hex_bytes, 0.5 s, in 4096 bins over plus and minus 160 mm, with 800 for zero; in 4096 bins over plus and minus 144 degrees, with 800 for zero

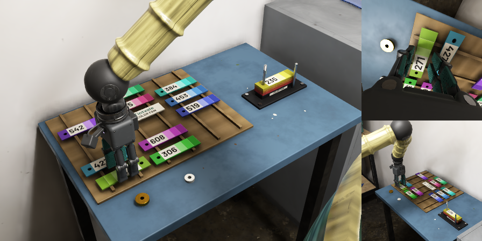R -159 675 660, 0 100 -1, -58 1 82, 43. Base. Camera 1500, -2 64 77, 100 3 0

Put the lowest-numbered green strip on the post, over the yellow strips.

7FA8068718008008009CD800800800
